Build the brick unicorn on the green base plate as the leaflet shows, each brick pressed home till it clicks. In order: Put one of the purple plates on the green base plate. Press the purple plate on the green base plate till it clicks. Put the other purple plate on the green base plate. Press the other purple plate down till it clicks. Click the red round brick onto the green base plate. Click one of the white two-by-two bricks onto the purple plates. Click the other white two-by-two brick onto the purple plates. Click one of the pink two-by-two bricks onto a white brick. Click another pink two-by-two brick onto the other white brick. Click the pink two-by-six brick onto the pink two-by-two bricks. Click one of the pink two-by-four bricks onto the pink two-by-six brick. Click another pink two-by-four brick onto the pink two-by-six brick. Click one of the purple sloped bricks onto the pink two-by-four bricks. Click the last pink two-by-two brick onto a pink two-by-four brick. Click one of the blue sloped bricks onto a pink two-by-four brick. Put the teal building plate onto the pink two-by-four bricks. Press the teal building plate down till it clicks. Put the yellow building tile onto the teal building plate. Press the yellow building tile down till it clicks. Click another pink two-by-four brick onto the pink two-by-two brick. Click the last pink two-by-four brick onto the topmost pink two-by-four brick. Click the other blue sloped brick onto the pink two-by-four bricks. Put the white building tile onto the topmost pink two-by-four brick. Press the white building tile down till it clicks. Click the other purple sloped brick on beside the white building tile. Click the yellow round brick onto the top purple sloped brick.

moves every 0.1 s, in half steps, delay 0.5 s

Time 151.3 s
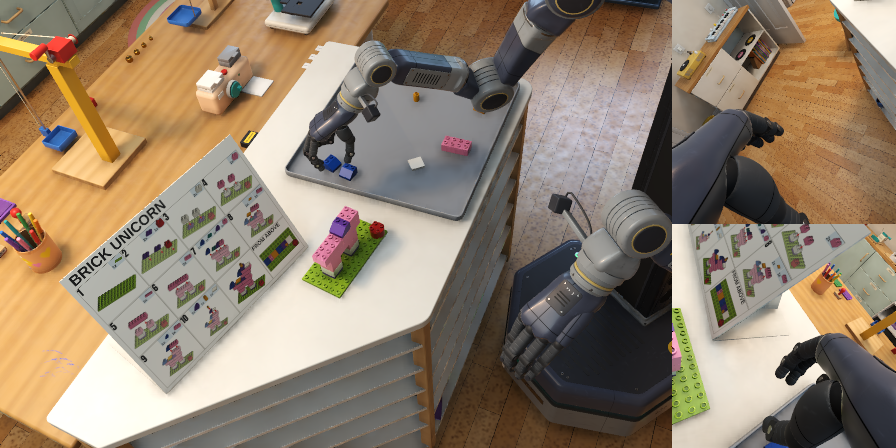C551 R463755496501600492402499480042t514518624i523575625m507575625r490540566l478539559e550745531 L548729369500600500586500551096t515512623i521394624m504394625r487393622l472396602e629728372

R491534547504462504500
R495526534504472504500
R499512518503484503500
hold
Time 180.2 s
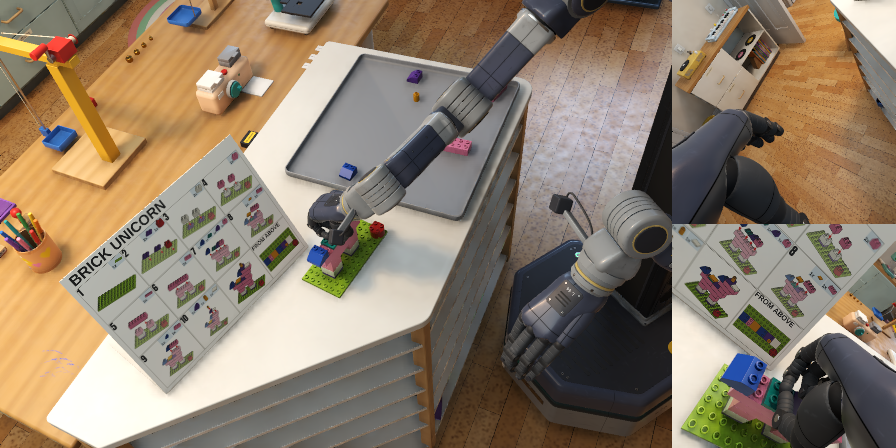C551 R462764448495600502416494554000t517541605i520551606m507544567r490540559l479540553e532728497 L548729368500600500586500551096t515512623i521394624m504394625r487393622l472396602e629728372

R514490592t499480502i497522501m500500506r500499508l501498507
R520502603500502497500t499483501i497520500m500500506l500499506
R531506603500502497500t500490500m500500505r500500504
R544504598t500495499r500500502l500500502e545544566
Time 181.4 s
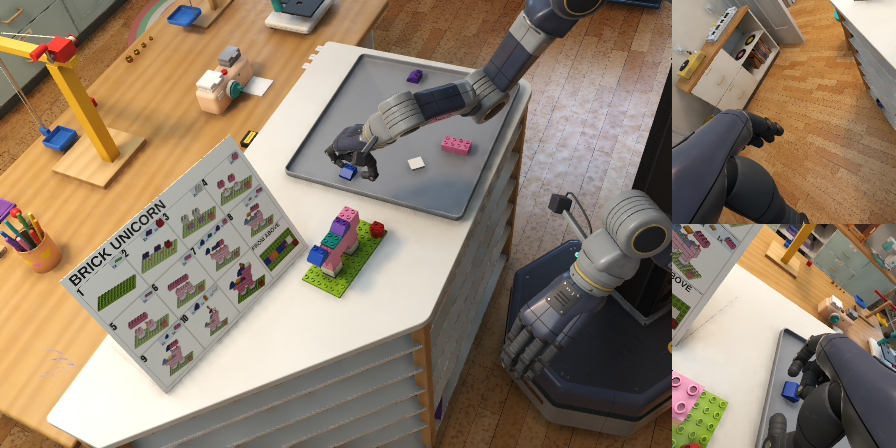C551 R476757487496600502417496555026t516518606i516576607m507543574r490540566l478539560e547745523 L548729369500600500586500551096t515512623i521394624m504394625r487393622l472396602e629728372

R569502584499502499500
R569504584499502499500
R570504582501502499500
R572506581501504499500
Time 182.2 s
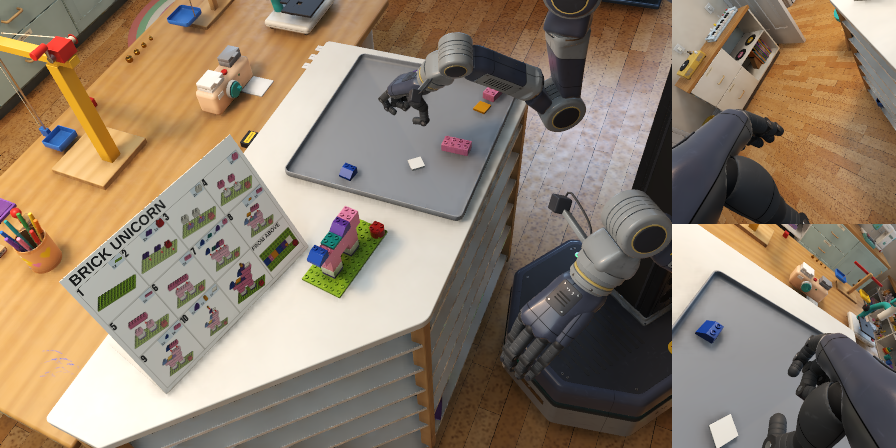C551 R505757525498600501419498559027t516518606i516576607m507543574r490540566l478539560e588755520 L548729369500600500586500551096t515512623i521394624m504394625r487393622l472396602e629728372

R584534557500502497500e534462427
R583542544500504497500e532458430
R575544531e527460440
R565542525
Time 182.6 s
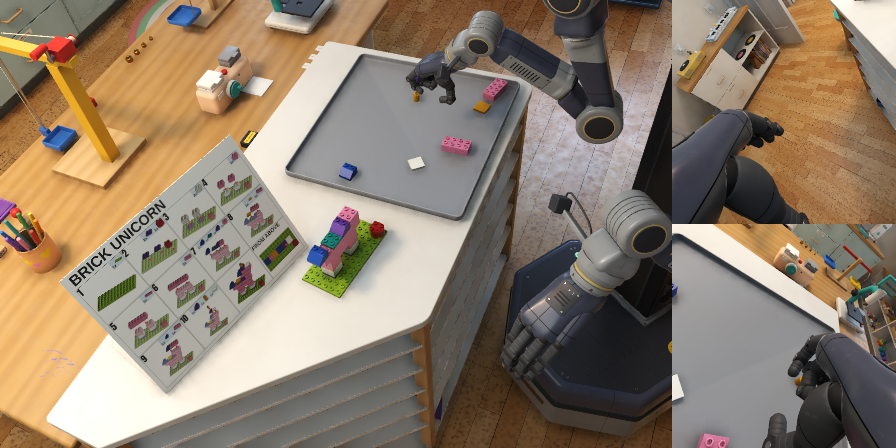C551 R521759542499600501420498560027t516518606i516576607m507543574r490540566l478539560e605751505 L548729369500600500586500551096t515512623i521394624m504394625r487393622l472396602e629728372

R550534518
R534522514500502500500
R520512508
hold
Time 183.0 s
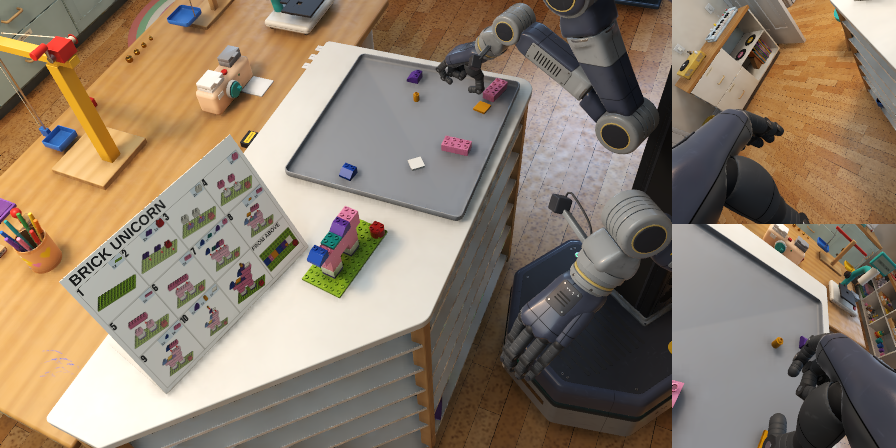C551 R539766554500600500421500562027t516518606i516576607m507543574r490540566l478539560e612742490 L548729368500600500586500552096t515512623i521394624m504394625r487393622l472396602e629728372

hold
hold
hold
hold
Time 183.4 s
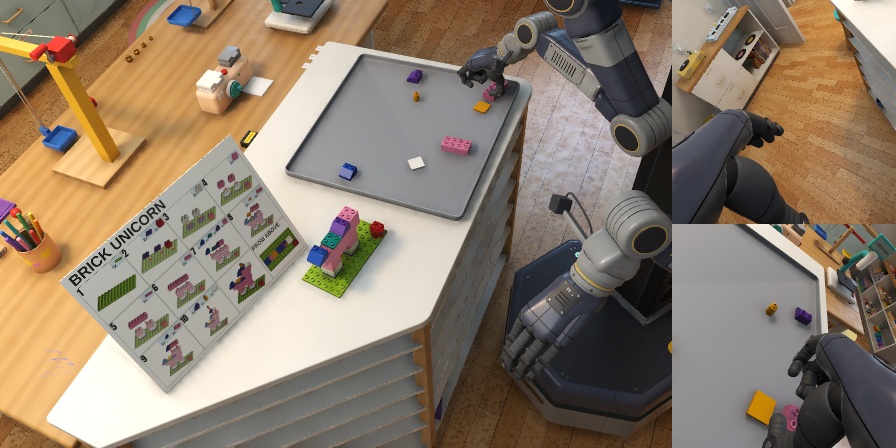C551 R550773558500600500422500562027t516518606i516576607m507543574r490540566l478539560e616737483 L548729368500600500586500552096t515512623i521394624m504394625r487393622l472396602e629728372

R499502501
hold
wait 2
R501516501
R501532501
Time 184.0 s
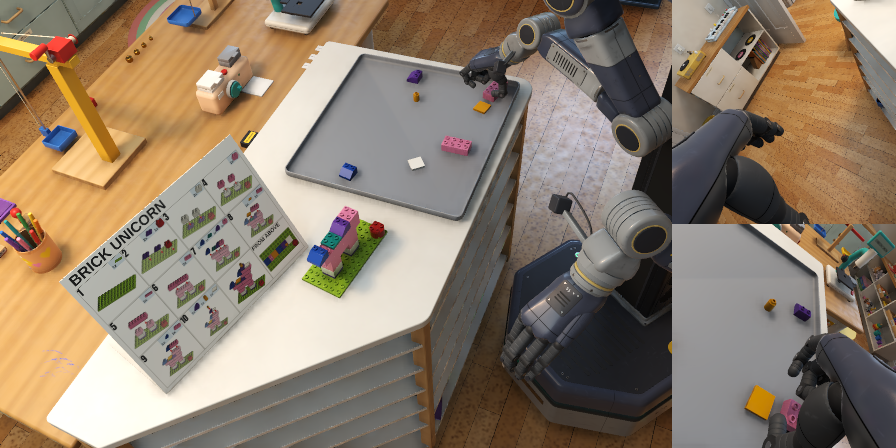C551 R551774559500600500422500563027t516518606i516576607m507543574r490540566l478539560e616736482 L548729368500600500586500551096t515512623i521394624m504394625r487393622l472396602e629728372

R501544501
R500550503
R501546501
R501534501
R501518501
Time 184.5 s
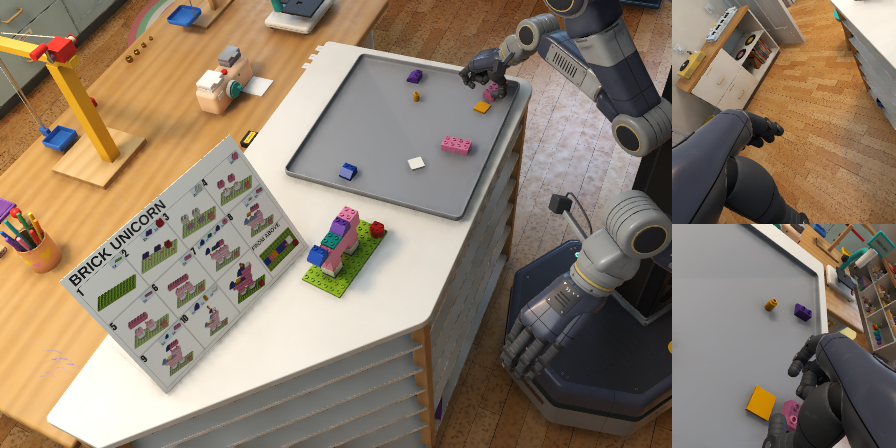C551 R551775559500600500422500563027t516518606i516576607m507543574r490540566l478539560e616736482 L548729368500600500586500551096t515512623i521394624m504394625r487393622l472396602e629728372

R501506501
hold
Rt501504500i501496501
hold
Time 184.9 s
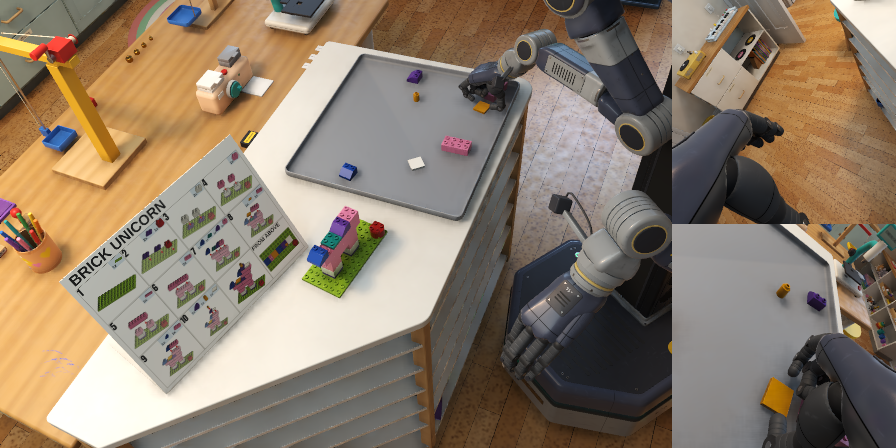C551 R551785559500600500422500562027t516518606i516576607m507543574r490540566l478539560e617736482 L548729368500600500586500551096t515512623i521394624m504394625r487393622l472396602e629728372

Rt501504500i501495500
Ri500495500
Rt500502500i500495500
Ri500496501
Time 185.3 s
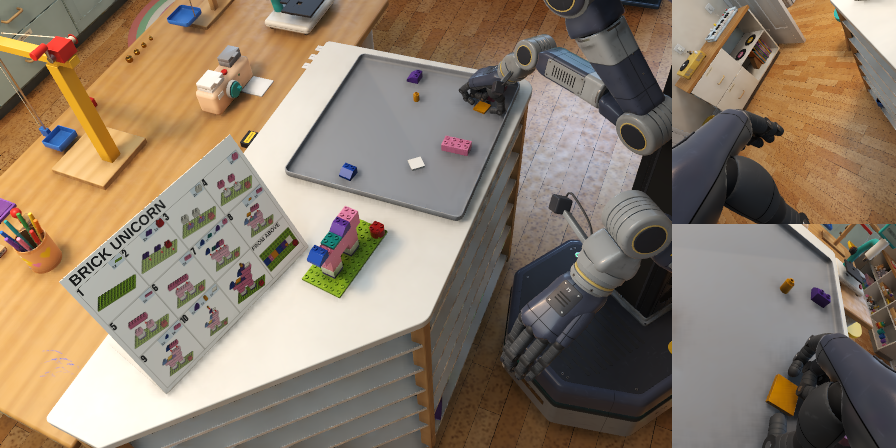C551 R551787559500600500422499563026t516518606i516576607m507543574r490540566l478539560e618735482 L548729368500600500586500551096t515512623i521394624m504394625r487393622l472396602e629728372

Rt500503500i500496501
Rt500499500i500499500
Rt500502499i500498499m500500499r500500499l500500499
Rt500505498i501496498m500500497r500500497l501500497
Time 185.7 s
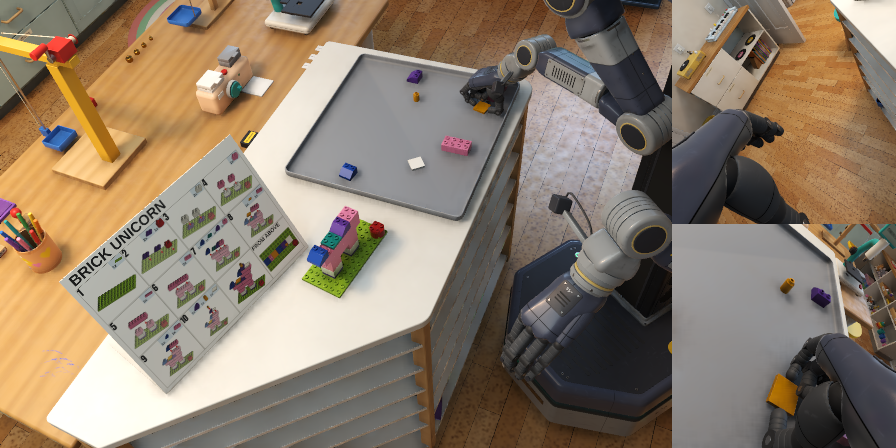C551 R551787559500600500422499563019t517523606i517569607m507543574r490540566l478539560e618735482 L548729368500600500586500551096t515512623i521394624m504394625r487393622l472396602e629728372

Ri501495498
Rt500506498i501494498m500500497r500500497l501501497
Ri501493498m500500497r500500497l501501497
Rm500500497
Rt500505498m500500497r500500497l500500498
R500500503
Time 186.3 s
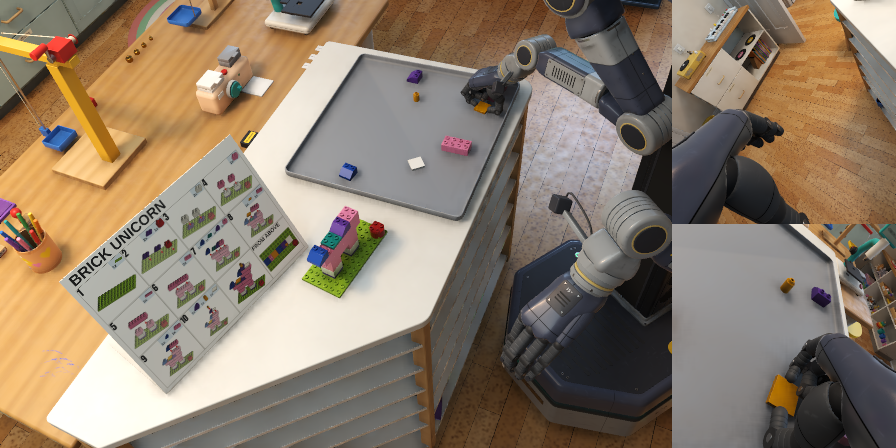C551 R551788559500600500422500563016t517524606i517567607m507543572r490540564l479539558e618735482 L548729368500600500586500551096t515512623i521394624m504394625r487393622l472396602e629728372

R500486503m500500497r500501497l500500498e493502496
R500468503e491502497
R499448501e493504502
R494432500m500501498r500501499l500501499e492510509
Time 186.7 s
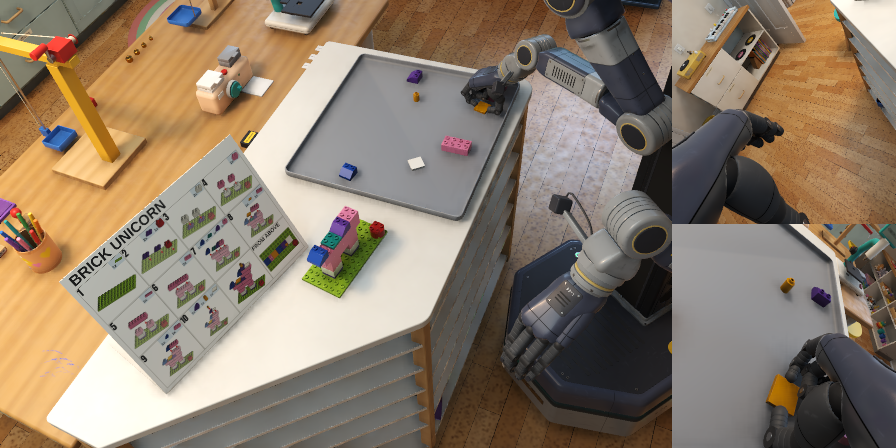C551 R551787558500600500422500563015t517525606i517567607m507543568r490540561l479540555e618735482 L548729368500600500586500551096t515512623i521394624m504394625r487393622l472396602e629728372

R476426493499498501500e485522521
R452426487e476536539
R432436478497498500500m500501499r499501499l500501499e471544558
R419446471497498500500e466548573
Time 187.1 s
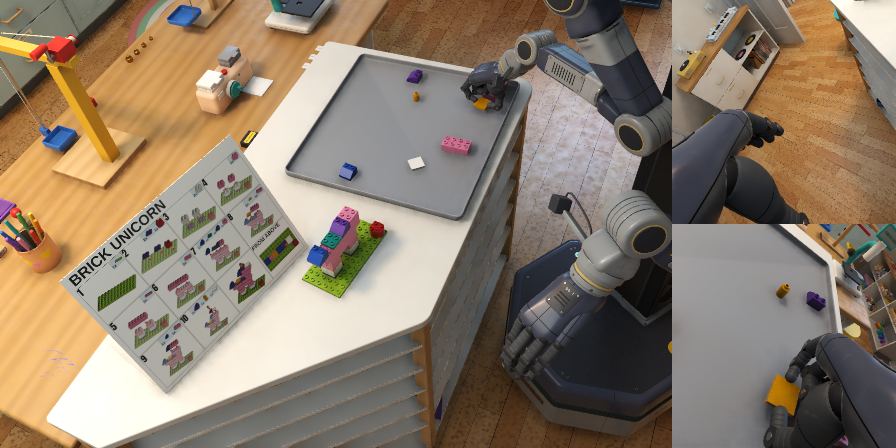C551 R551784559500600500422500563015t517525607i517567608m507544565r490541558l479540553e617735481 L548729368500600500586500551096t515512623i521394624m504394625r487393622l472396602e629728372

R416460460499498501500e466542575
R420472447499498501500
R424480437
R426484433497498503500
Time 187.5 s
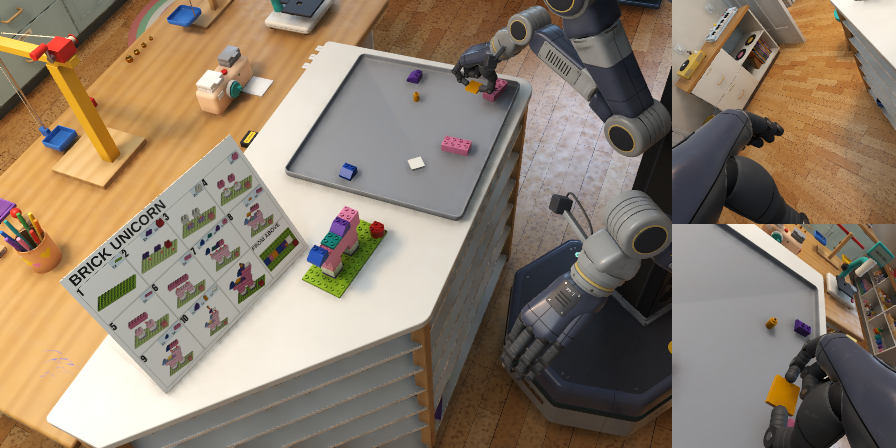C551 R543767556499600500421499562016t517525607i517567608m507545563r490542557l478541552e614740486 L548729368500600500586500551096t515512623i521394624m504394625r487393622l472396602e629728372

R427488429497496503500
R430492426
R434494425497498500500
R434496425
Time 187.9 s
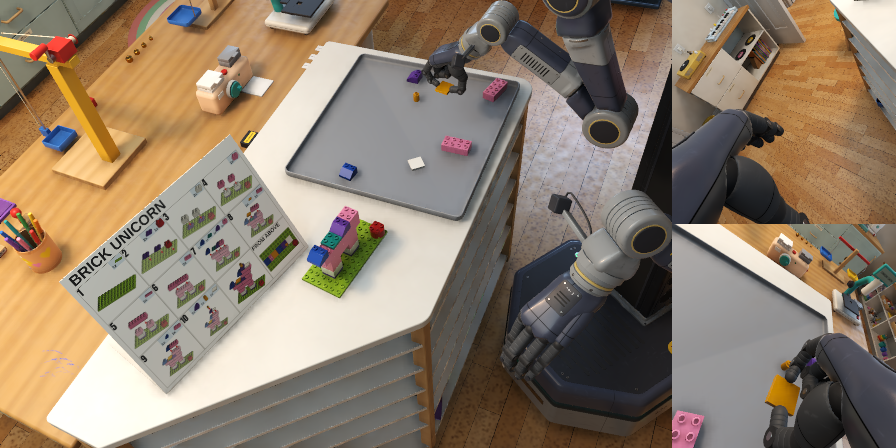C551 R525759546499600499420500561016t517525607i517567608m507545563r490542556l478542551e607749501 L548729369500600500586500551096t515512623i521394624m504394625r487393622l472396602e629728372

R434496422497498503500
R435498420
R438498420497498500500
R438498420497498500500e403478517
